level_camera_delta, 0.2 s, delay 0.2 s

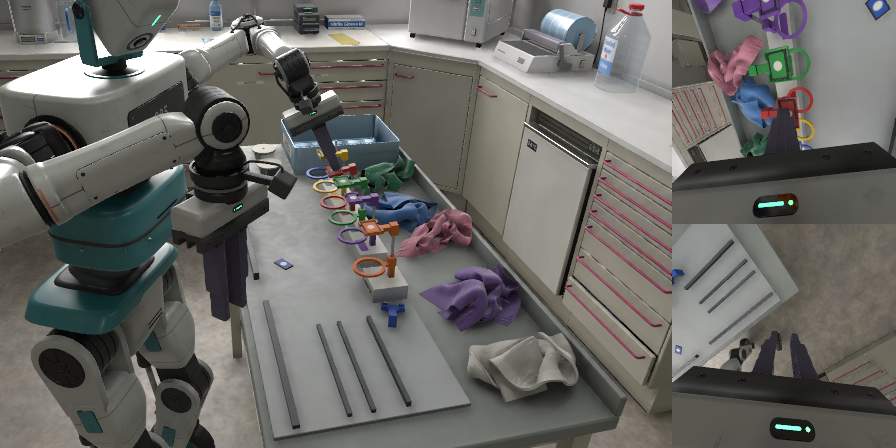R -128 485 639, 0 100 0, -51 0 -86, 24. L 15 566 1302, 38 92 10, -89 39 -22, 0. Base. Camera 738, 2 49 87, 100 -3 0

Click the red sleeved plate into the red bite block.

R501500501500500500500 L511467495500499501501 B500500500
